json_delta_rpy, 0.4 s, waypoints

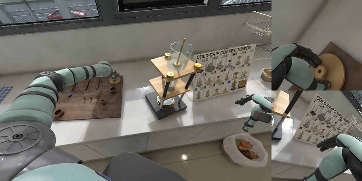R 398 -226 1054, 0 0 -100, 100 0 0, 81, tips 13 -10 103, 18 89 104, 3 90 105. L 607 433 813, 0 0 -100, -94 -35 0, 38, tips 12 -14 104, 20 -64 105, 5 -64 105. Base. Head 22 45. Camera 122 31 1384, 58 27 -77, 37 -93 -4

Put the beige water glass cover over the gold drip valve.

{"right": {"position": {"x": 0.2, "y": 0.3, "z": 0.1}, "thumb": {"thumb_x": -0.1, "thumb_y": 0.1, "thumb_z": 0.0}}, "left": {"position": {"x": -0.2, "y": -0.2, "z": -1.3}, "rotation": {"roll": 0.0, "pitch": 0.2, "yaw": 0.0}, "grip": 0.29, "thumb": {"thumb_x": 0.1, "thumb_y": -7.5, "thumb_z": 0.0}, "index": {"index_x": 0.1, "index_y": 7.8, "index_z": 0.2}, "middle": {"middle_x": 0.0, "middle_y": 8.8, "middle_z": 0.0}}, "base": {"forward": 0.1, "left": 0.1, "turn_left": 0.0}}
